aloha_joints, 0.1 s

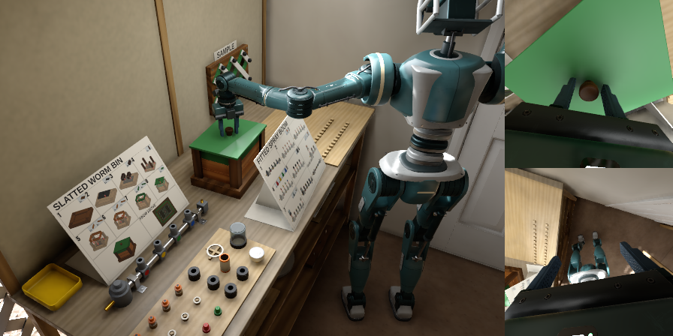R joints 144 25 -113 89 -43 96 -124, 404 -103 1332, 0 0 -100, 0 -100 0, 110. L joints 92 125 -92 74 -91 90 -31, 62 739 1051, -1 0 -100, 34 -94 0, 48. Torso joints 492. Base. Camera -1241 632 1835, 80 1 -59, 1 -100 -1
[1.610, 2.181, -1.599, 1.296, -1.597, 1.575, -0.534, 0.43, 2.508, 0.433, -1.968, 1.546, -0.748, 1.671, -2.160, 1.00, 0.492, 0.000, 0.000, 0.000]

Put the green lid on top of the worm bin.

[1.593, 2.181, -1.565, 1.297, -1.593, 1.597, -0.533, 0.43, 2.508, 0.434, -1.968, 1.547, -0.748, 1.671, -2.160, 1.00, 0.492, 0.000, 0.000, 0.000]
